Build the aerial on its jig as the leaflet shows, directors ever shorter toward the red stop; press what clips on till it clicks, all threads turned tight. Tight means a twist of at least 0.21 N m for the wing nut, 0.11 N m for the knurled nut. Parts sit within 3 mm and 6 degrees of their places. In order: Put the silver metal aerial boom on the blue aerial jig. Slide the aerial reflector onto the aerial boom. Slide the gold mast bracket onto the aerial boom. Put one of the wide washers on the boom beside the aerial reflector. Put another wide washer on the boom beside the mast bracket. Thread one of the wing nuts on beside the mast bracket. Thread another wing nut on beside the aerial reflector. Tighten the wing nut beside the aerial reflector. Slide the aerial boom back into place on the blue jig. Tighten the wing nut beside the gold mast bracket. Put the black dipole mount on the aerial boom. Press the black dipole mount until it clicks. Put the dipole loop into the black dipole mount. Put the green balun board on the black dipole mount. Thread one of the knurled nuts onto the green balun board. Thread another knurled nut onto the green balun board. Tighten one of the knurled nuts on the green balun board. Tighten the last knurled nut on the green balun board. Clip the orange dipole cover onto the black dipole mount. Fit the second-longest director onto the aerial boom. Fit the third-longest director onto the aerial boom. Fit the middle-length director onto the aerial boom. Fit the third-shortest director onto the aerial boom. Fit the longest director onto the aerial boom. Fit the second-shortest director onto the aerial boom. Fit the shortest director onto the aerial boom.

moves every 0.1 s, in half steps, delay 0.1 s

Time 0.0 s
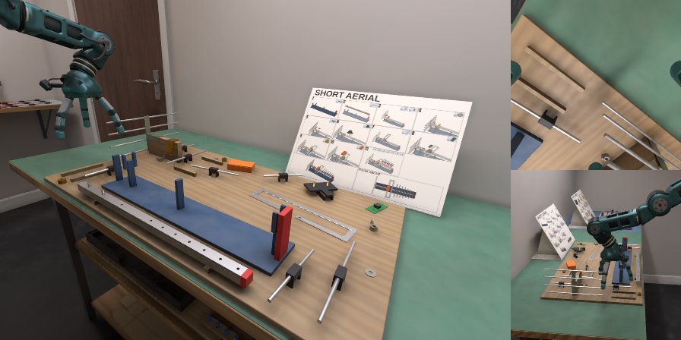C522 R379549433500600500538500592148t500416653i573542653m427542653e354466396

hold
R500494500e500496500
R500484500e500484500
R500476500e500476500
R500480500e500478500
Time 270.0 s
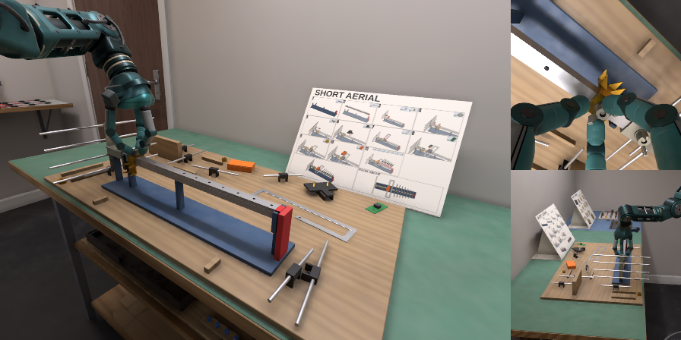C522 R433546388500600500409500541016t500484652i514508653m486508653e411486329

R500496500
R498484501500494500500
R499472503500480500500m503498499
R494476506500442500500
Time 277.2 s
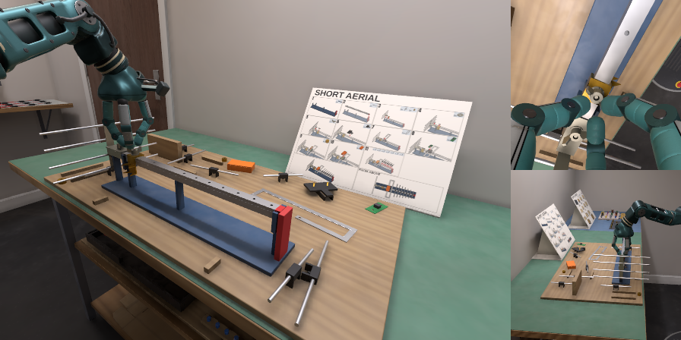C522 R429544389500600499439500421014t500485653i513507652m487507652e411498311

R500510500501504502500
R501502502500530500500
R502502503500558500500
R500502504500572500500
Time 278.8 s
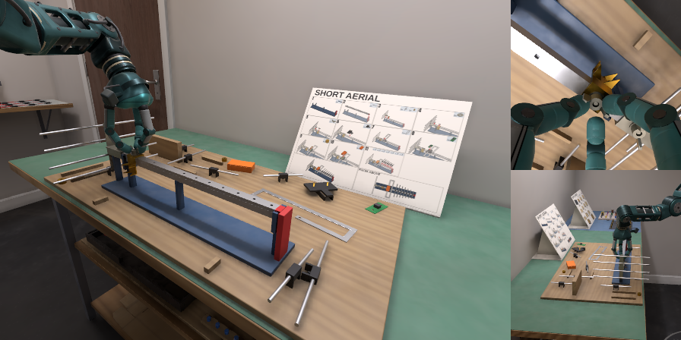C522 R431546390500600500409500541015t500484652i514508653m487507652e410484332

R500484500500494500500
R499470498500480500500i497498498
R497476495500444500500
R494490487500408500500
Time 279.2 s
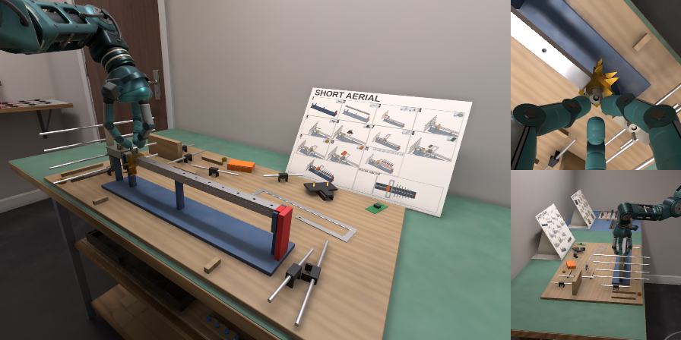C522 R431542391500600500405500532012t500486652i512507652m487507652e410485331

R498500482500388500500t500499500i501501501
R504500483500386500500i502501501
R509500487500386500500
R510504494502394499500
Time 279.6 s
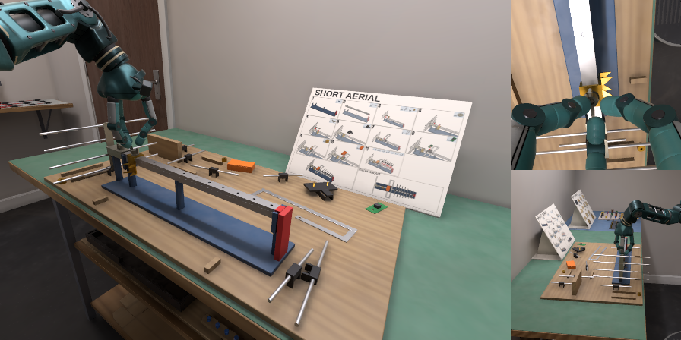C522 R431542387500600499411499455013t500485652i512507652m487507652e410495317

R508518497502432499500
R502530499502480499500
R496524498500542500500
R493510500500592500500
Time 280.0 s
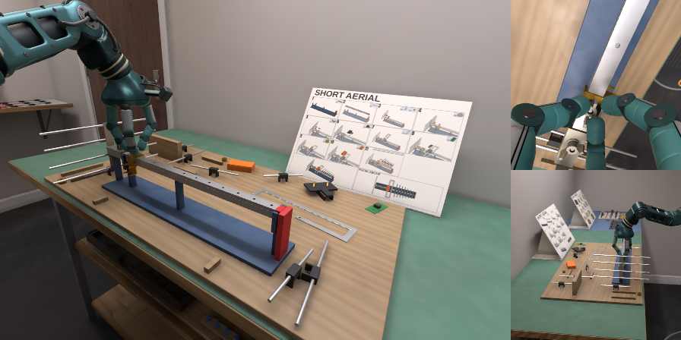C522 R432546387500600500432500426014t500485653i513508652m487507652e411499309

R492502503500618500500
R493502504500622500500
R494500506500622500500
R494498506497612499500t500502499
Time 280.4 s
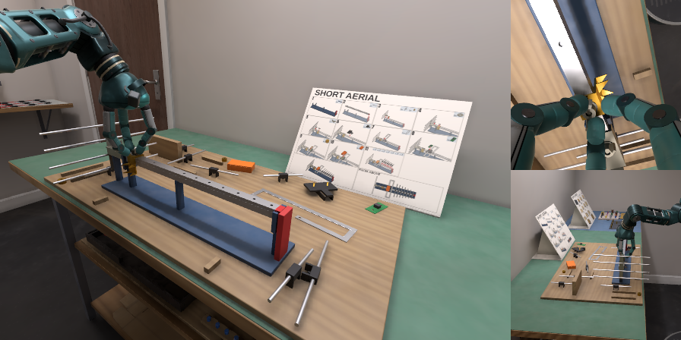C522 R430546387499600501400499510015t500483653i513508652m487508652e409492323

R498484504497566499500
R501470502497510499500t500503499
R507474500500448500500
R512488500500406500500
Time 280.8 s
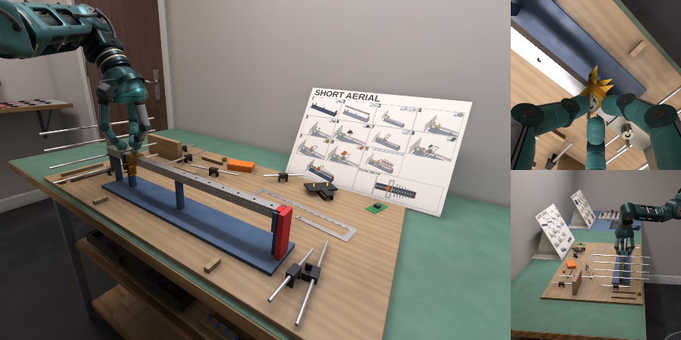C522 R430543388500600500405500531014t500485652i513508652m487508653e409488328

R514498500500386500500t500499500
R511500507500382500500
R507502512500380500500
R503504512502390499500
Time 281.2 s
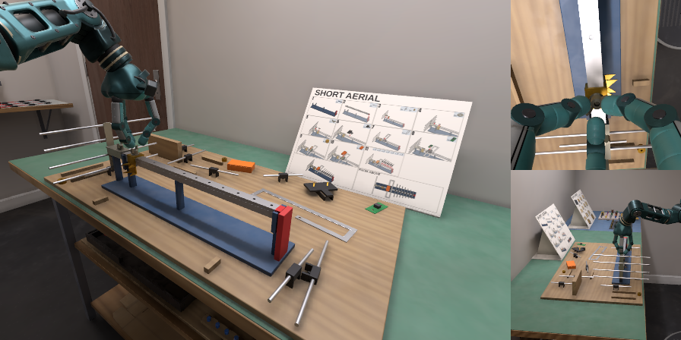C522 R432542389500600499412499453014t500485652i513508652m487508653e410495317

R500516507503430501500
R499528503503472501500
R499524498
R500510500500504500500
